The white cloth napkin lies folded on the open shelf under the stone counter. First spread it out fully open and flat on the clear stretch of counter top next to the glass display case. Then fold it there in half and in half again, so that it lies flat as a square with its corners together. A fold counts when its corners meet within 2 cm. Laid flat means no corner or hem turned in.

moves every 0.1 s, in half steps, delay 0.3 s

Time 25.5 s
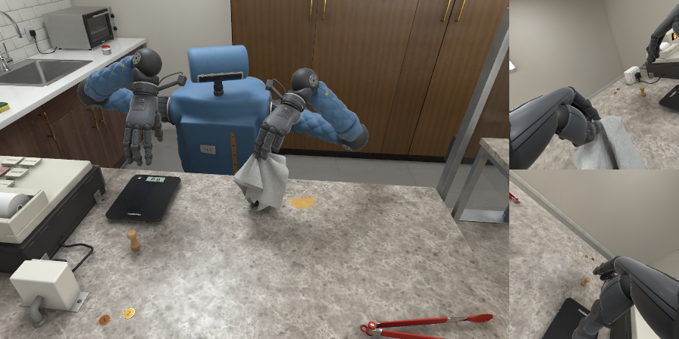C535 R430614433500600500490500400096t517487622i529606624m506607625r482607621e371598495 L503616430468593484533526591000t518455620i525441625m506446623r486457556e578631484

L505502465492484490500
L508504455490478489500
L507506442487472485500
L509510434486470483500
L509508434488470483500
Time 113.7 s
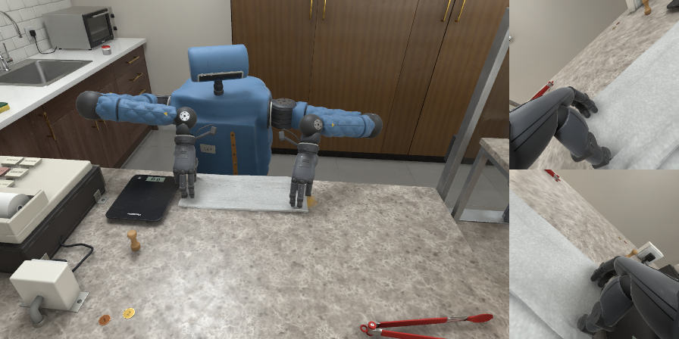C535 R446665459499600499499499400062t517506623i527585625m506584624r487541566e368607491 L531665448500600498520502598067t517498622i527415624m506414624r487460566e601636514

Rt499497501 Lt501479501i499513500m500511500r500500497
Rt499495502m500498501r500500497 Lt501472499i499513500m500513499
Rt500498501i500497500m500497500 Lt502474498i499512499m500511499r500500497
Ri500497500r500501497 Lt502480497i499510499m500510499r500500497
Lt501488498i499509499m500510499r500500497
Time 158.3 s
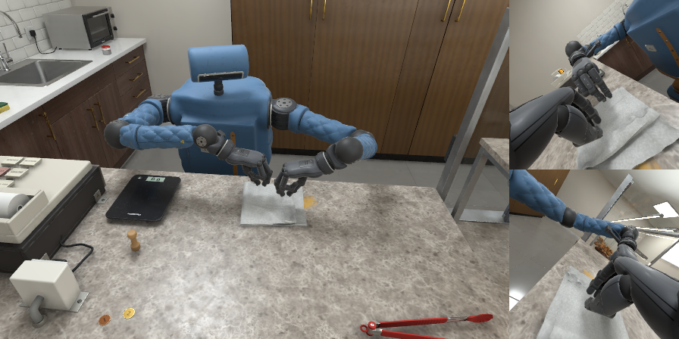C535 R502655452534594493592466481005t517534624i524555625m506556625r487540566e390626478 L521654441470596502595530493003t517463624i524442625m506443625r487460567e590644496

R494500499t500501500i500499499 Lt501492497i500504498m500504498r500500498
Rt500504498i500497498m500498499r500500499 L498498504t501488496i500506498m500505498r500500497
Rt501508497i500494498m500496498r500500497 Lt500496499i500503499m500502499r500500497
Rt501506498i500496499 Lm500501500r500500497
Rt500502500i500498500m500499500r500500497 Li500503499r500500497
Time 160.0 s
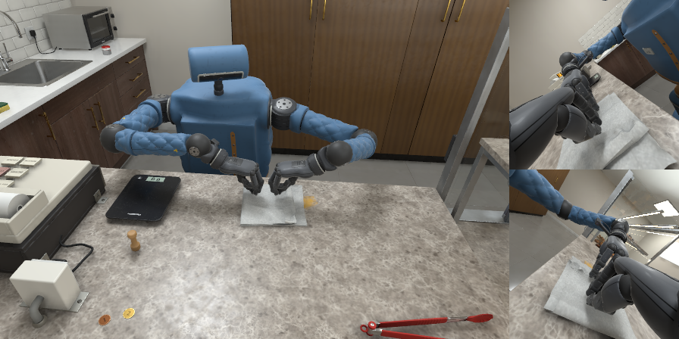C535 R498661450533594493592466481000t517540623i524552625m506550624r487541561e386631479 L516660448467594502594534493000t517458623i524446625m506449624r487459561e594646503

Rt501509497i499491497m500496498r500500498 L508504502t501494498m500502499
Rr500500497 L517500501t501490497i500505498m500504498r500500499
L524498500t501489497i499506498r500499498
Rr500501498 L529498498r500499497
Rr500501498 L532496497m500504498
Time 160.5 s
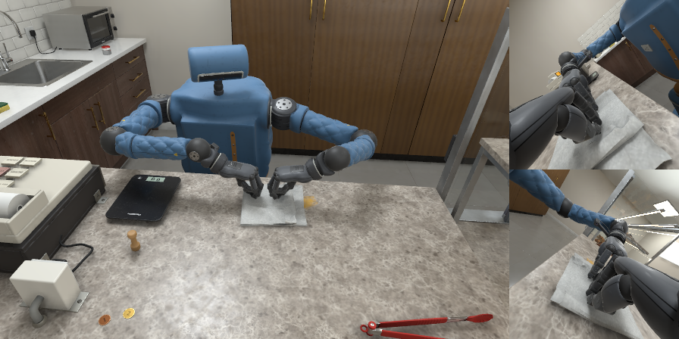C535 R498664450534594493592465481000t516541623i524551625m506550624r487541561e385632478 L516664449467594502594534493000t517457623i524446625m506449624r487459561e595648504

L533496500r500499498
Rr500501499 L533496500i499507498
L533498500500500500500
L533498500m500505498r500500499
L533496500
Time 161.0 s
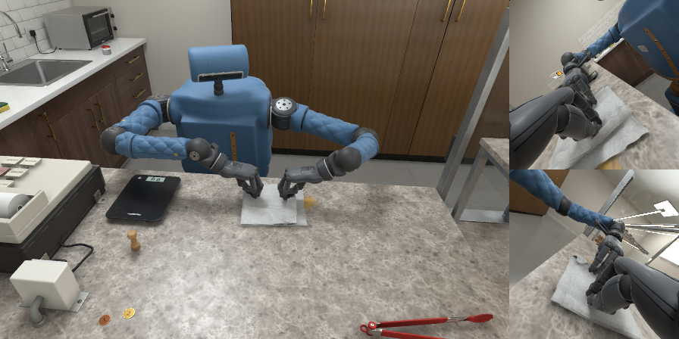C535 R498664450534594493592466481000t516541623i524550625m506549624r486542557e385632478 L524664448466594502594534493000t516456623i524446625m506449624r486457558e596647507

L534496498t502490496e503492503
L534498498i499507497
L531496499
L524488500
L513474501
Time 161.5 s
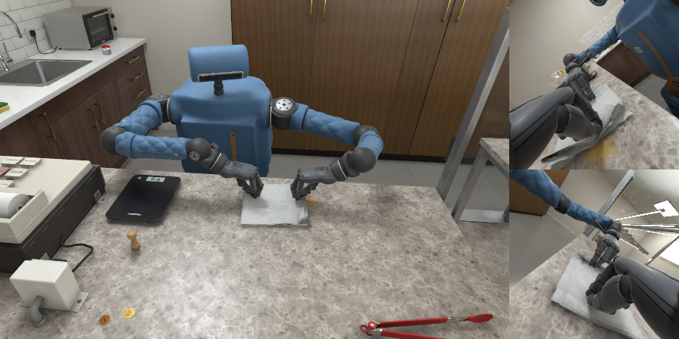C535 R498664450534594493592466481000t516542623i524550625m506549624r486543557e385633478 L534664448466594502594534493000t516456623i524446625m506449624r486457556e598646510

L504454502
L497442503
L497458503
Lt501495499i500505499m500502499r500500501
Lr500501502
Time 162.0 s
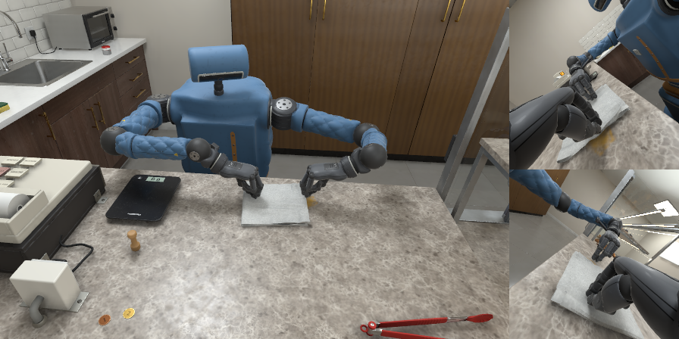C535 R498664450534594493592466481000t516542623i524550625m506549624r486543557e385633478 L540661447466594502594534493000t517456623i524447625m506450624r486457556e598644510

Lt500499500i500503500m500500499r500501503
Lt500500499i500502499m500499500r500502505
Lr500502506
Lm500501500r500501505
Lt501497499r500500503
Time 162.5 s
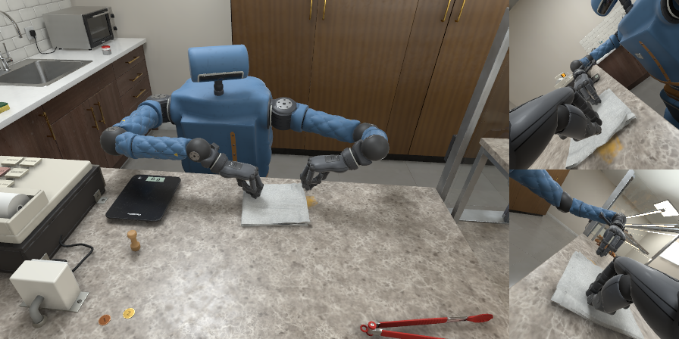C535 R498664450534594493592466481000t516542623i524550625m506549624r486543557e385633478 L540654447466594502594534493000t517457624i524447625m506449624r487458558e598643509

Lt501496499r500500502
hold
hold
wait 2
Li500498500
Lt501497499i500498500
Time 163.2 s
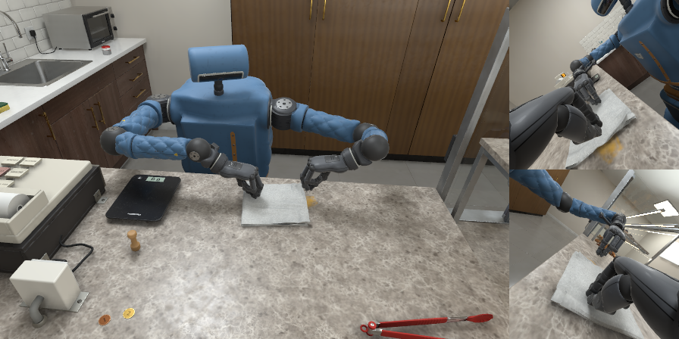C535 R498664450534594493592466481000t516542623i524550625m506549624r486543557e385633478 L540654447466594502594534493000t515461624i524450625m506449624r487460566e598643509

Li500498500
Li500498500
Lt501496499i500498500
Li500498500
Li500498500
Li500498500
Li500498500
Li500498500
Li500498500
Lt500497499
hold
hold
hold
Li500498500
Li500498500r500500499
Li500498500
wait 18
Li500497500
Li500497500
Li500497500
Li500498500
Li500498500
hold
hold
hold
hold
hold
hold
hold
hold
hold
hold
Li500497500
Li500497500
Li500497500
Li500498500
hold
hold
hold
Li500497500
Li500497500
Li500497500
Li500498500
hold
hold
hold
Li500497500
Li500497500
L494498504i500497500
R499506502 L476500513i500498500
R499508502 L457502526
L442502535
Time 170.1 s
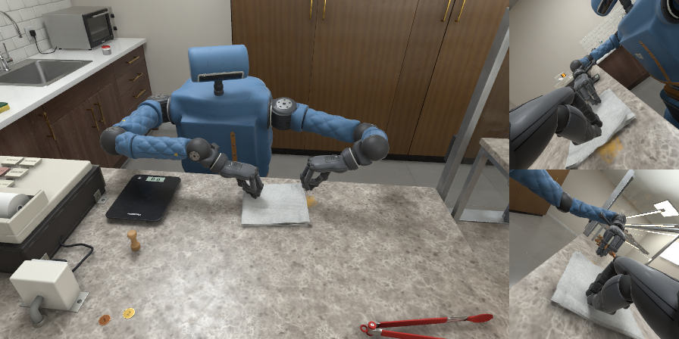C535 R498664450534594493592466481000t516542623i524550625m506549624r486543557e385633478 L540654447466594502594534493000t515461624i524450625m506449624r487460565e598643509

L437506537i500497500
L446510532i500497500
L460512525i500497500
L473516516i500498500
L484518510
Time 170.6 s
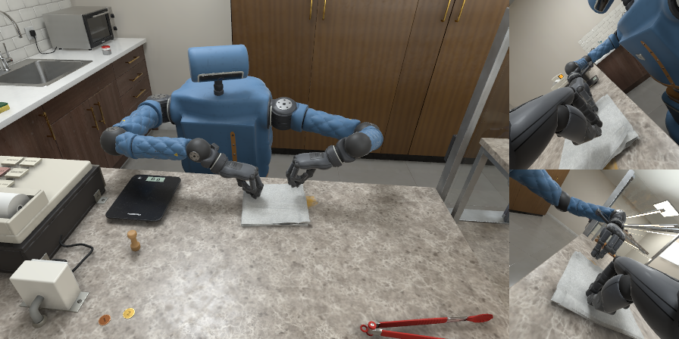C535 R498664450534594493592465481000t516542623i524550625m506549624r486543557e385633478 L528656453467594502594533493000t515461624i524450625m506449624r487460565e599644511

L490518508
L490518507i500497500e500498500
L491514505i500497500
L494508504i500497500
L500506504i500497500
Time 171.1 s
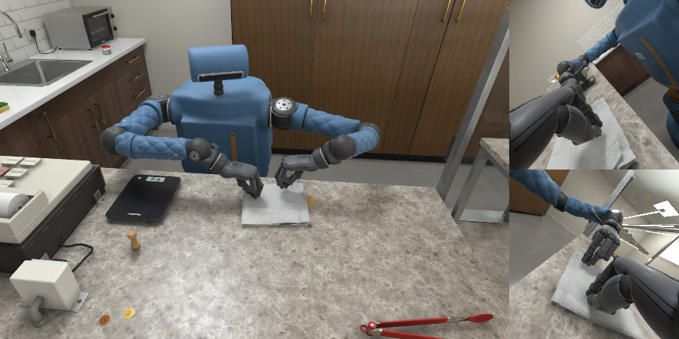C535 R498664450534594493592465481000t516542623i524550625m506549624r486543557e385633478 L521661457466594502594534493000t515461624i524450625m506449624r487460565e599645512

L505506504i500498500
L514504504t501491498i500500499m500503499
L522500506t502487496i500502498m500505498r500500498
L525500507t502487496i500503498r500500497
L525498507i500503498r500500497
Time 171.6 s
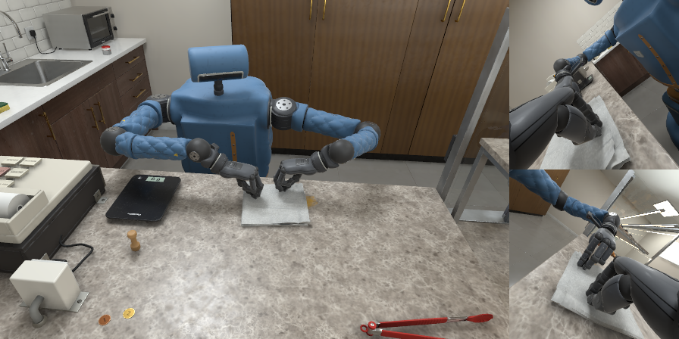C535 R498664450534594493592465481000t516542623i524550625m506549624r486543557e385633478 L521664458466594502594534493000t515461624i524450625m506449624r487460565e600644514

L526498505i500504498r500500497
L524498505t503488496i500504498r500500497
L523498506t503487496i500504498
L522498506i500504498r500499497
L522498506
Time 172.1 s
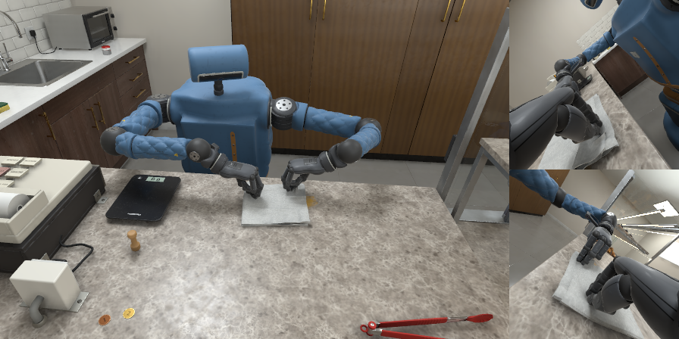C535 R498664450534594493592465481000t516542623i524551625m506549624r486543557e385633478 L527664459466594502594534493000t515458623i524450625m506450625r487460562e602643518

L523498506m500506497
L523498506t503487496r500499499
L523500506i500505498
L523500506r500499499
L524498505t503487496
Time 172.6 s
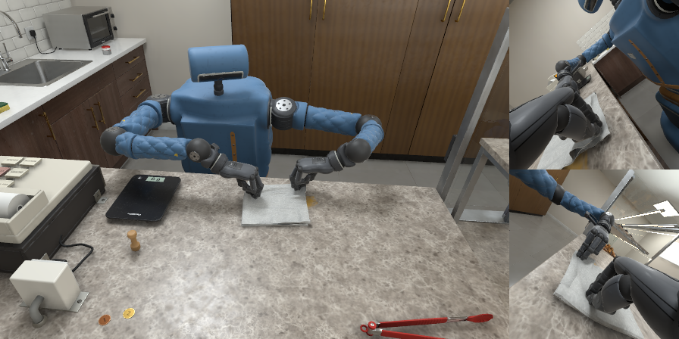C535 R498664450534594493592465481000t516542623i524551625m506549624r486543557e385633478 L534664460466594502594534493000t515457624i524450625m506450625r487459557e603641522

L520488505r500499500
Rm500496498 L513476501
L505452494t503486496m500506497
L503438488i500505498
L502456492
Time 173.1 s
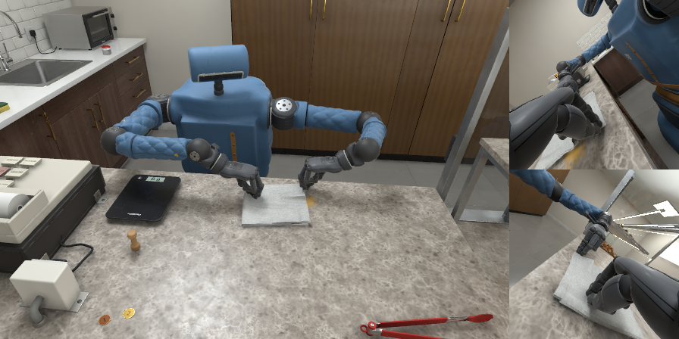C535 R498664450534594493592465481000t516542623i524551625m506549624r486543557e385633478 L541664462466594502594534493000t515458624i524450625m506450625r486457556e604640525

L498484499t502499499i500499500m500499500r500501501
Lt502500499r500502504
Lr500502506
Lr500501507
Lr500501505
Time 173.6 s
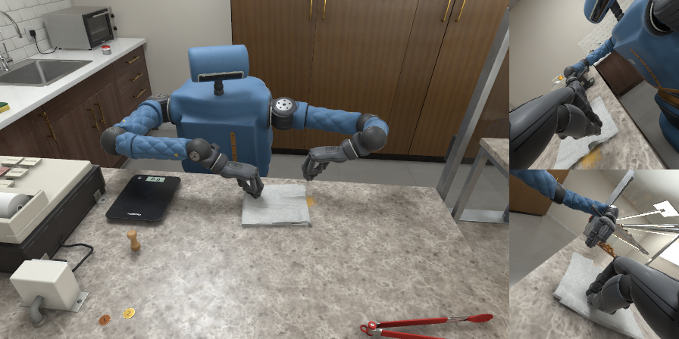C535 R498664450534594493592465481000t516542623i524551625m506549624r486543557e385633478 L542654460466594502594534493000t515458625i524450625m506449625r486457557e603640521

L497498501
Li500498500r500500502
hold
L499498502r500500501
Li500498500
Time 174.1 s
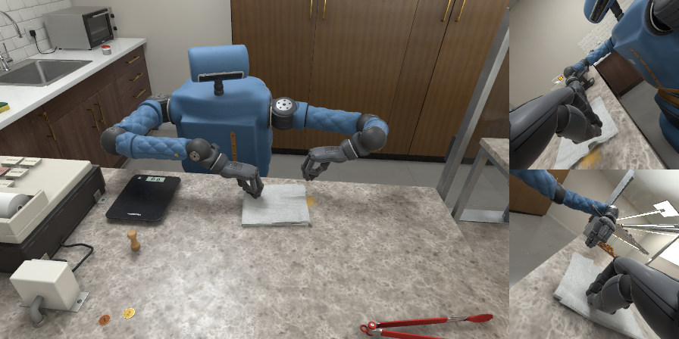C535 R498664450534594493592465481000t516542623i524551625m506549624r486543557e385633478 L542654459466594502594534493000t515460624i524451625m506449625r487460565e603640521

Lt501498499
Li500497500
hold
Lt501496499i500498500m500501499
Li500498500r500500499
Li500498500
L497498501i500498500r500500499
Li500498500
Lt501497499
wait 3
Lm500501500r500500499
hold
Li500497500
Li500497500
Li500497500
Li500497500
Li500497500
Li500497500
Li500497500
Li500497500
Li500497500
Li500497500
R500494504 L495494487500496500500i500497500
R503480503 L493492468499490497500t501498499i500497500
R509466504 L489490453500484496500i500497500
R515458507t502509497e518476499 L486490445500482496500t501497499i500497500
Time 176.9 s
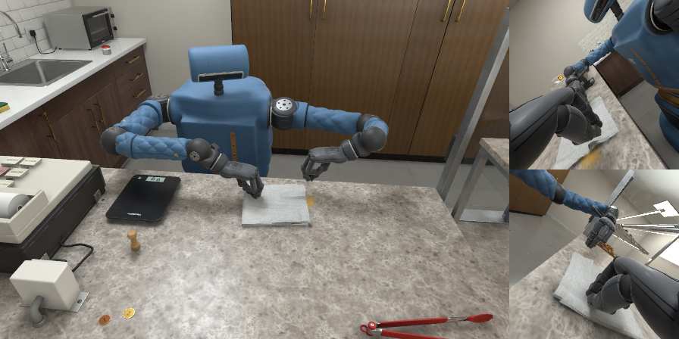C535 R498664450534594493592465481000t516542623i524551625m506549624r486543557e385633478 L542654459466594502594534493000t515460624i524450625m506449625r487460564e603640521

R533464509498502499500e534474498 L482496443499486497500t501496499i500497500
R553478509498504499500e550482497 L479504446499492497500i500497500r500500499
R570490510501504498500t501502500i500499499m500501500e566488495 L477510450i500497500
R578494512501506498500t501501499i500500499r500499503 L474512451i500497500e471508449
R582498514498506499500t501501499i500501499r500498504 L474512451i500497500
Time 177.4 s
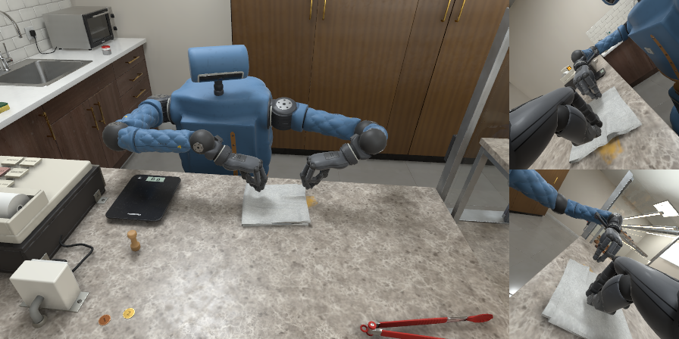C535 R502657451533594493592466481000t516541623i524550625m506549624r486543557e390627478 L539653446469595498595531505000t515460623i524450625m506449625r487460564e599643511

R582496514497506497500r500498505 L473510452i500497500
R572500511t501504499i500501500m500499500 L476514460i500497500
R555504510498504499500r500500501 L480516467t501497499i500497500
R534510507 L486518478i500497500
R517514506 L491520491i500497500
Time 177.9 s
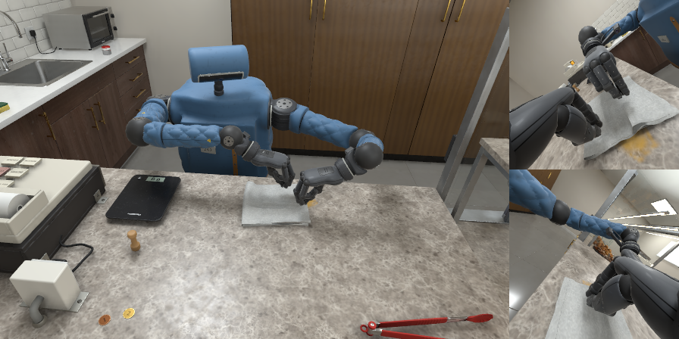C535 R522656453534594491591465477000t516539623i524549625m506550624r487542560e410624478 L534656433469595498595531506000t515460623i524450625m506449625r487460564e591645498

R507518503501500498500t500503499 L495520497i500497500
R507518503e511512501 L494520499i500497500
R505514503i500502500 L496516500t501494499i500499500m500504499r500499499
R501508503i500502500 L497510501t502488498i500502499m500505498
R498508504i500502500 L497508501t502485496i500504498m500507497r500500497
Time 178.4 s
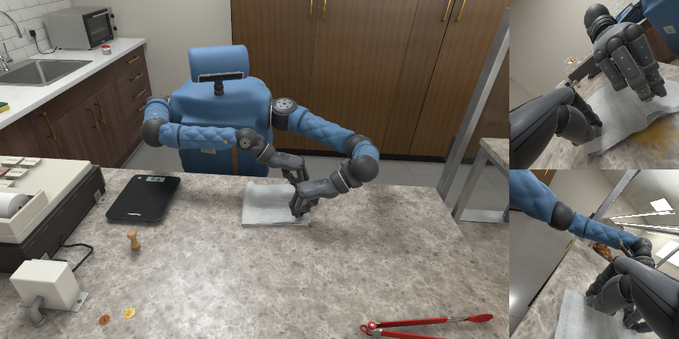C535 R533659455534593490590464475000t516539623i524549624m506549624r487541562e419626480 L530662426470595498595530506000t515460623i524450625m506449625r487460564e588647494

R498510504i500502500 Lr500500497
R499506506i500502500 Lt503486496i500505498
R499502511t501506498i500496499m500497499 Lr500499497
R499500517t502510497i500494498m500496498r500500498
R499500522m500496498r500500497 Lt503486496i500506498r500499498
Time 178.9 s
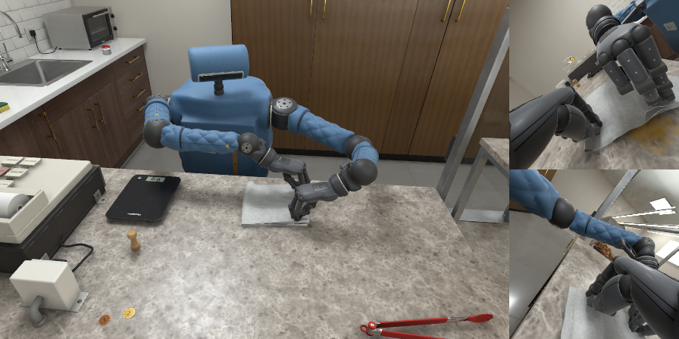C535 R534663455535593490590464475000t516539623i524549624m506549624r487541562e420627480 L529664425469595497595531506000t515457624i524450625m506450625r487459561e588648494

R501498527t502510497 Lr500499498
R502498529r500501498
R502498534i499493497r500501498
R503498537
R503498537t503510497r500501499
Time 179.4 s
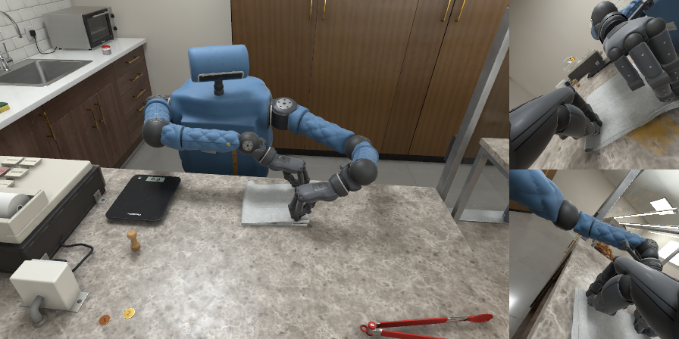C535 R535664459535593490590464475000t515541623i524549625m506549624r487541559e419626480 L529664425469595497595531506000t515456624i524449625m506449625r487458557e587648494

R504498535r500501499
R501490527
R498476514
R488452501
R480436495
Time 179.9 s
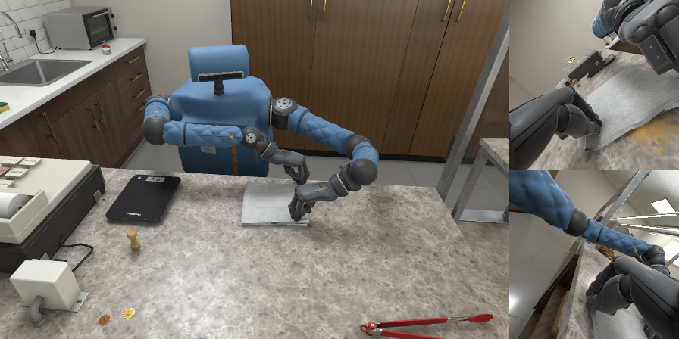C535 R536664468535593490590464475000t516541623i524550625m506549624r486543557e420624480 L530664425469595497595531506000t515456624i524449625m506449625r486457556e587648494

R482450496
Ri500496498m500497498
hold
Rt502507498i500497499m500498499r500500499
R499498502t501502499i500499499m500500499r500500501
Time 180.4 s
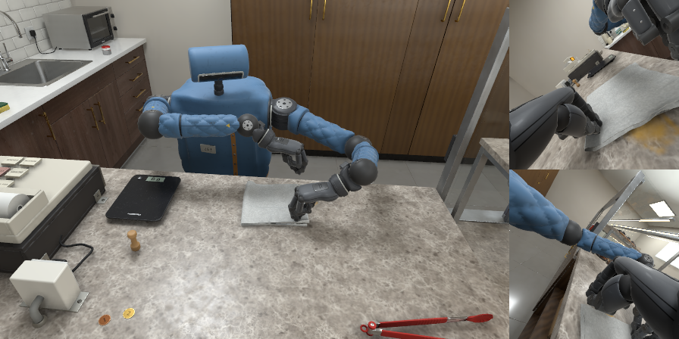C535 R533653469535593490590464475000t516541623i524550625m506549624r486543556e417619481 L529664425469595497595531506000t515456624i524449625m506449626r486457556e587648494

Rm500500499r500499502
Rt501502499r500499503
R498498499m500499500r500499503
hold
Rr500499502
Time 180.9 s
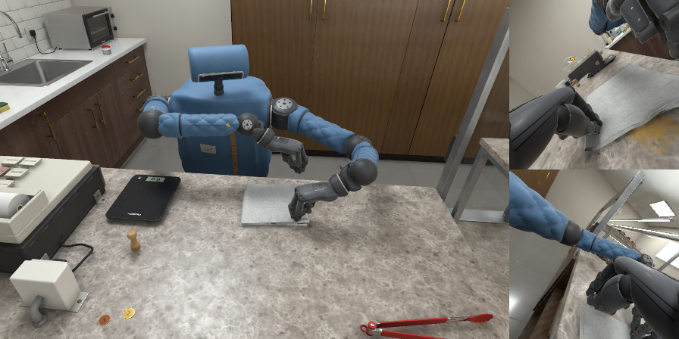C535 R533653469535593491590464475000t516541623i524552625m506550624r486543557e417619481 L529664425469595497595531506000t515456624i524449625m506449626r486457556e587648494

R498498504
hold
R492494503 L498502504t504479492i499511496m500511494r500500501
R479484502 L499488502t506468484i499518492m500517490
R462474502 L499472502t507462479i498521490m500520488
R449466505500502500500 L500454504500498500500
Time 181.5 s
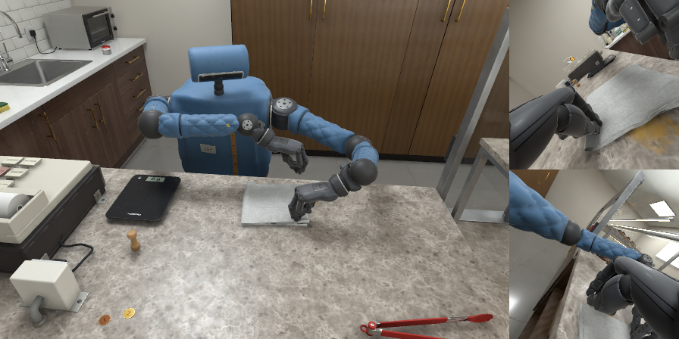C535 R533653468535593491590464475000t516541623i524552624m506551624r487541561e417619481 L529664425469595497595531506000t515456624i524449625m506449626r486457556e587648494

R437462502501506503500t500499500i500501500m500501500 L506448507501492498500t507467483i499516493m500516490
R428462498502514505500t500487502i501513502m500514502r500500502e442468506 L512448508500486496500t504492496i500499499m500496498r500501503
R418462495505522509500t500472502i502524502m500527502r500499505e439456514 L516450508501478494500t501524501i502474502m500477500r500503507
R412462495506528511500t500469500i503531500m500528500r500499505 L520450509501472494500t500537500i503470500m500467500r500500507e518472519
R409462493506530511500t501479499i502521498m500520498 L522452510502470492500t501533501i502477499m500475500r500500506
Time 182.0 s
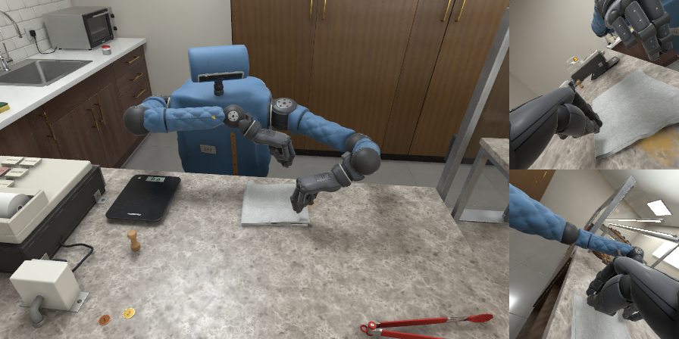C535 R523647468534593490589465473000t516541623i524552625m506551624r487541561e407615480 L530657425470595497595530509000t514454623i524449625m506449626r486457557e587645493

R407460492506530511500i501511498m500512498 L522450510502468492500t501521499i501485498m500485499r500500503
R406462489506532511500 L520452509503468493500r500501502
R408464488507534510500m500503500 L517450510503468493500
R408464488507534510500t500499500e450468532 L514448513503466493500t500502500
R408464488506536507500e453468535 L511446514503464495500
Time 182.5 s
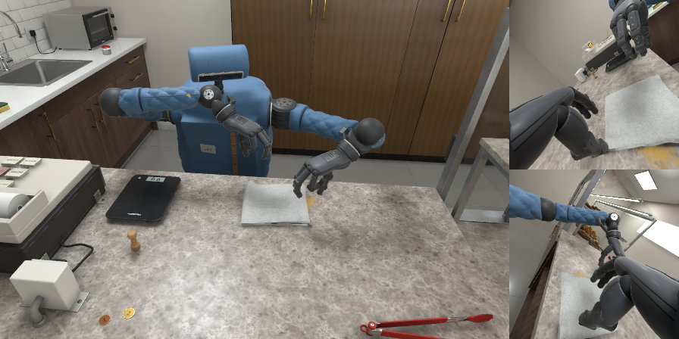C535 R496636465521597487581475447060t517508624i527585625m506585624r487540566e389603486 L537643427479597492590523536057t517489624i527417625m506416625r487459566e592638499

R411466488505536504500e454476534 L509446513503464495500
R415468487505534504500e459480532 L509448513503464495500
R427472491505530504500 L507454510502470496500
R450480494503522503500 L505468509503480497500
R470488497501512503500 L502482505503488499500
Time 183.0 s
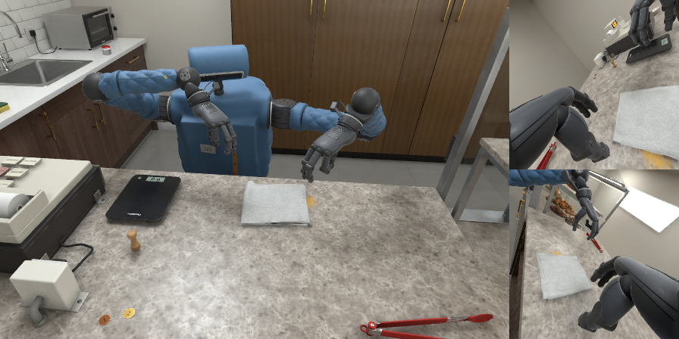C535 R471627461511599487560483422062t517507623i527586624m506586624r487540566e375594495 L541629430488599489575516565062t517493624i527414625m506414625r487460567e594632502

R487494499 L501492503
hold
hold
hold
hold
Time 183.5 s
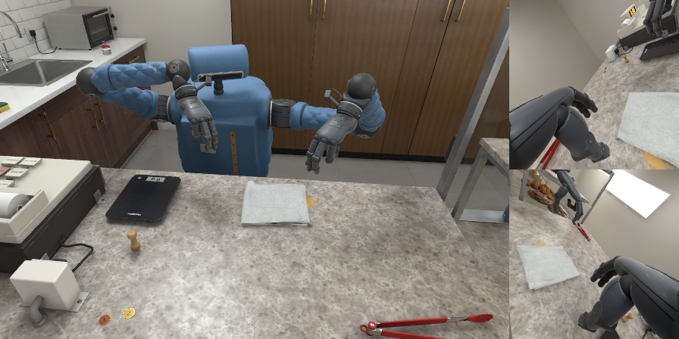C535 R462624459507599488549486414062t517507623i527586624m506586624r487540566e369591500 L543624431491599489565514575062t517493624i527414625m506414625r487460567e594629502

L497496503
hold
L498496504
R497498503 L498496504
hold
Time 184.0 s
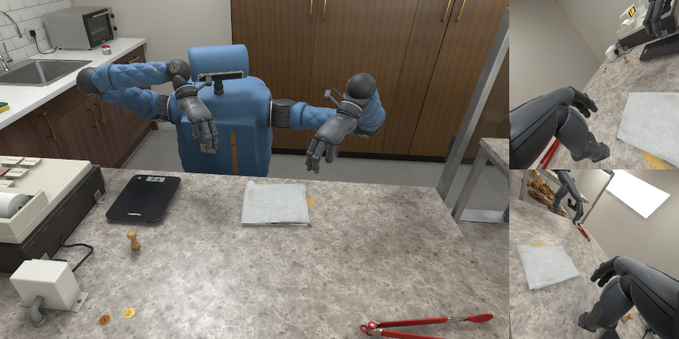C535 R462624459507599488549486414062t517507623i527586624m506586624r487540566e369591500 L543624431491599489565514575062t517493624i527414625m506414625r487460567e594629502

hold
hold
hold
hold
hold
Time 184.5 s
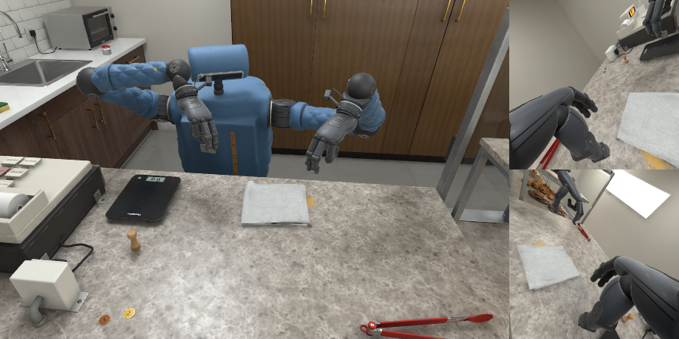C535 R462624459507599488549486414062t517507623i527586624m506586624r487540566e369591500 L543623431491599489565514575062t517493624i527414625m506414625r487460567e594629502

done
